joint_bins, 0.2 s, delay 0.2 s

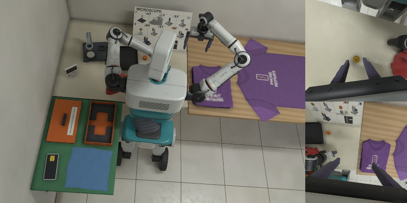R joints 152 43 -122 102 -46 97 -131, 377 -227 362, 0 0 -100, 0 -100 0, 128. L joints 99 11 -110 113 -89 70 125, 325 -2 43, 0 0 -100, -43 90 0, 54. Torso joints 338. Base. Camera -817 94 1789, 48 -5 -88, 8 -99 10

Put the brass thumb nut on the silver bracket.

128 128 128 128 128 128 128 255 124 127 124 126 123 125 128 108 128 128 128 128
